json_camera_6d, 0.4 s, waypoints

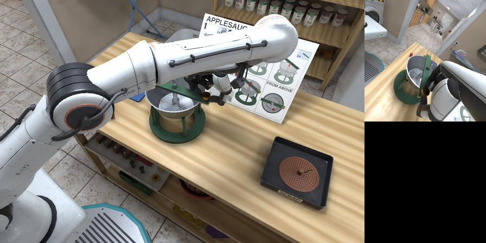R 76 -77 751, 0 59 80, -81 -48 35, 15, tips 24 41 155, 24 93 157, 9 61 105, -14 57 94, -31 55 85. Base. Camera 729, -3 -61 -79
{"arm": {"position": [0.076, -0.077, 0.751], "rotation": [-0.592, 0.647, -0.481, -0.806, -0.478, 0.349], "gripper": 0.015, "thumb": [0.024, 0.041, 0.155], "index": [0.024, 0.093, 0.157], "middle": [0.009, 0.061, 0.105], "ring": [-0.014, 0.057, 0.094], "little": [-0.031, 0.055, 0.085]}, "base": [0.000, 0.000, 0.000]}

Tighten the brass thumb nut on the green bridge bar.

{"arm": {"position": [0.077, -0.077, 0.751], "rotation": [-0.649, 0.606, -0.460, -0.760, -0.522, 0.387], "gripper": 0.010, "thumb": [0.024, 0.041, 0.155], "index": [0.025, 0.084, 0.157], "middle": [0.009, 0.062, 0.104], "ring": [-0.014, 0.057, 0.093], "little": [-0.030, 0.055, 0.085]}, "base": [0.000, 0.000, 0.000]}
